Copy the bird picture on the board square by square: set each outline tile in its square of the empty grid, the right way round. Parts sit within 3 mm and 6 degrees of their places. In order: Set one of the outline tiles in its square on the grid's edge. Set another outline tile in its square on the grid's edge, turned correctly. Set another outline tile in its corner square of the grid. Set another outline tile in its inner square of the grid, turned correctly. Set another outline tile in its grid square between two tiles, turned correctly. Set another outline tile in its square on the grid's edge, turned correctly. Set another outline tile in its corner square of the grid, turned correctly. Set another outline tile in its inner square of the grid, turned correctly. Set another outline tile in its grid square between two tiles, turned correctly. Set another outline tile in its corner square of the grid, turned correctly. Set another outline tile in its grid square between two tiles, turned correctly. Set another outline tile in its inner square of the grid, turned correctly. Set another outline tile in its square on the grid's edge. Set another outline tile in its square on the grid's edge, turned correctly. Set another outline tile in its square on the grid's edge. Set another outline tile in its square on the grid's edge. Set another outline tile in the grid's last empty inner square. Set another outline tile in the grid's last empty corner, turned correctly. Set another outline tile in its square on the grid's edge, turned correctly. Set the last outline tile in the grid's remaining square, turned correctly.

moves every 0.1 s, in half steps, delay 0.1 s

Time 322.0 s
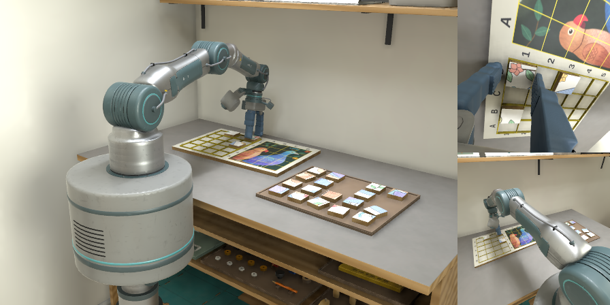C519 R519654742488598483440479423056e483562672

R535460436
R552468414500502500500
R564478396
R569486386500502500500
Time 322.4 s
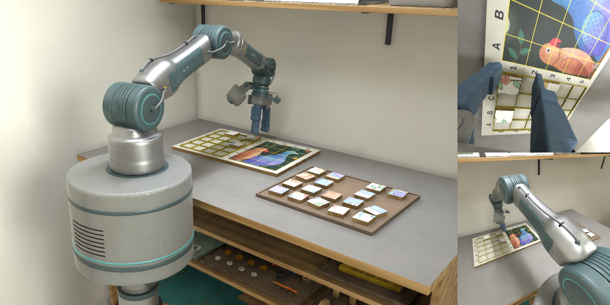C519 R526646730488598484439480423056e487548666

R569492383
R569494383498502501500
R569496383
R569498383499502498500
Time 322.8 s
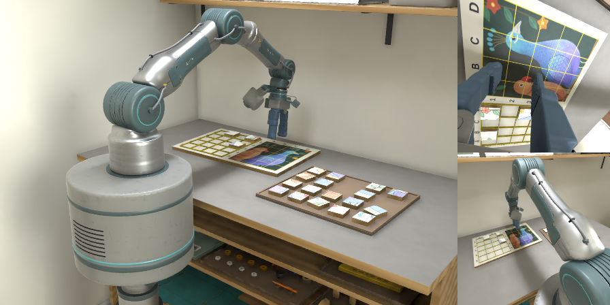C519 R541645706487598484438479424056e495536653

R569498383499502498500
R569496383
R570500384497502500500
R567506384497504500500
